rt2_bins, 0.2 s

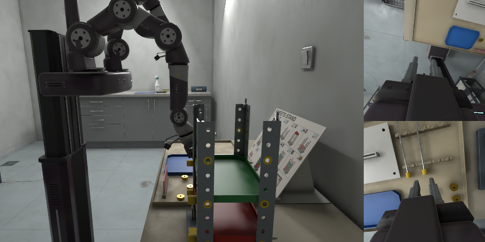R 455 -174 79, 37 0 -93, 0 -100 0, 26. L 330 331 387, 0 0 -100, 1 -100 0, 34. Base. Camera 386 -1042 444, -1 98 -20, 100 0 -1

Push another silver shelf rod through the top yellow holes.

0 135 127 110 128 128 128 184 128 128 128 128 128 128 162 128 128 128
